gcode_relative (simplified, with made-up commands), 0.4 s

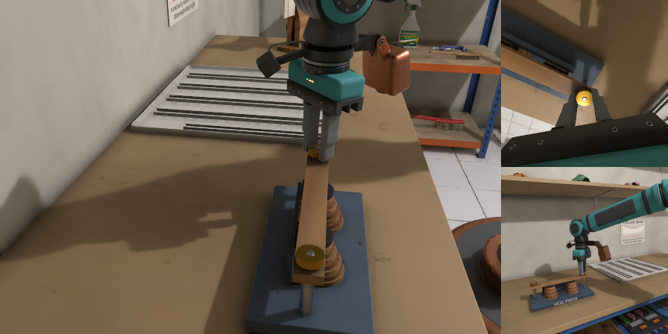R 602 333 906, 0 0 -100, 67 -74 0, 27. Camera 589 958 1213, 16 -86 -48, -98 -19 1

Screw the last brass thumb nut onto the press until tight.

G91 G1 X-0.1 Y-1.2 Z1.0 A0.0 B0.0 C32.4 S42.1
